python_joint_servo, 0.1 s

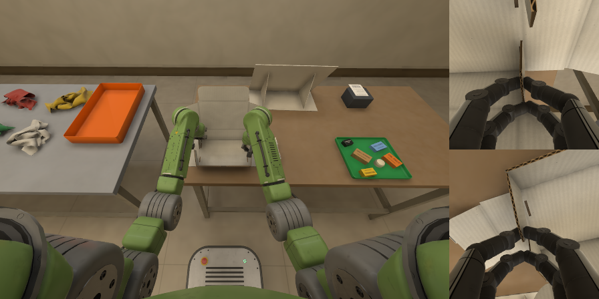R joints -12 -7 60 58 35 -122 -22, 566 -127 86, 25 -7 -97, 28 96 0, 0, tips 17 -7 146, 18 5 145, -18 4 145, -18 -5 145. L joints -7 2 49 56 27 -95 -59, 654 128 78, 47 -4 -88, 8 100 0, 0, tips 19 3 146, 18 -9 146, -18 0 143, -18 8 146. Torso joints 701. Base. Head 0 55. Camera 102 0 737, 57 0 -82, 0 -100 0
right.servo_j([-0.205, -0.121, 1.054, 1.017, 0.610, -2.127, -0.380])
right.gripper.move(0.000)
right.move_thumb(0.017, -0.007, 0.146)
right.move_index(0.018, 0.005, 0.145)
right.move_middle(-0.018, 0.004, 0.145)
right.move_ring(-0.018, -0.005, 0.145)
left.servo_j([-0.130, 0.031, 0.863, 0.983, 0.479, -1.666, -1.022])
left.gripper.move(0.000)
left.move_thumb(0.019, 0.003, 0.146)
left.move_index(0.018, -0.009, 0.146)
left.move_middle(-0.018, 0.000, 0.143)
left.move_ring(-0.018, 0.008, 0.146)
torso.move(0.701)
base.move(0.000, 0.000, 0.000)
head.move(0.000, 0.961)

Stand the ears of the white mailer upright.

right.servo_j([-0.214, -0.131, 1.020, 1.051, 0.550, -2.057, -0.410])
right.move_thumb(0.018, 0.024, 0.125)
right.move_index(0.018, -0.037, 0.112)
right.move_middle(-0.018, -0.035, 0.114)
right.move_ring(-0.018, 0.034, 0.114)
left.servo_j([-0.129, 0.047, 0.846, 0.960, 0.481, -1.664, -1.026])
left.move_thumb(0.019, -0.026, 0.125)
left.move_index(0.018, 0.033, 0.114)
left.move_middle(-0.018, 0.037, 0.114)
left.move_ring(-0.018, -0.034, 0.114)
torso.move(0.700)
head.move(0.001, 0.961)
